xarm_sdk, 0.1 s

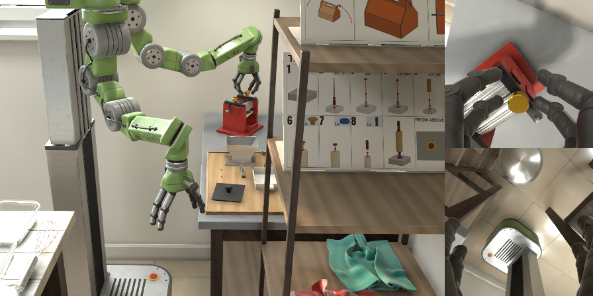R 315 -492 87, 0 0 -100, -76 -65 0, 126, tips 18 -74 147, 18 74 147, -18 74 147, -18 -74 147. L 548 467 170, -6 13 -99, 94 35 -1, 38, tips 18 27 146, 18 -27 147, -18 -26 146, -18 26 146. Base. Camera 429 -1801 869, 1 92 -40, 100 0 2
right.set_servo_cartesian([315.3, -492.4, 87.1, 180.0, -0.3, -49.5])
right.set_gripper_position(850)
right.move_thumb(18.4, -73.9, 146.7)
right.move_index(18.4, 73.7, 146.7)
right.move_middle(-18.4, 73.7, 146.7)
right.move_ring(-18.4, -73.7, 146.7)
left.set_servo_cartesian([548.4, 466.7, 170.0, -179.4, -8.2, 110.4])
left.set_gripper_position(254)
left.move_thumb(18.4, 26.7, 146.4)
left.move_index(18.4, -26.9, 146.6)
left.move_middle(-18.4, -26.4, 146.4)
left.move_ring(-18.4, 25.7, 146.1)
base.move(0.0, 0.0, 0.0)

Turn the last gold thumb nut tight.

right.set_servo_cartesian([315.2, -492.4, 87.2, 180.0, -0.2, -49.5])
right.move_index(18.4, 73.6, 146.7)
right.move_middle(-18.4, 73.6, 146.7)
right.move_ring(-18.4, -73.6, 146.7)
left.set_servo_cartesian([541.2, 461.4, 169.5, -179.3, -8.2, 140.9])
left.set_gripper_position(251)
left.move_thumb(18.4, 26.7, 147.1)
left.move_index(18.4, -26.6, 146.5)
left.move_middle(-18.4, -26.2, 146.0)
left.move_ring(-18.4, 26.4, 146.3)
base.move(-0.1, -0.1, 0.0)
